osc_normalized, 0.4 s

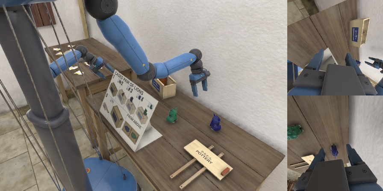R 476 -557 170, -8 -29 -95, 86 -51 9, 71. L 403 47 198, 38 -49 -78, 30 -73 61, 72. Base. Camera -512 -655 803, 74 36 -57, 42 -91 -2

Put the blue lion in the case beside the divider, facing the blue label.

[-0.293, -0.429, 0.012, 0.057, -0.038, -0.456, -0.52, 0.000, 0.000, 0.000, 0.000, 0.000, 0.000, -0.53, 0.000, 0.000, 0.000]
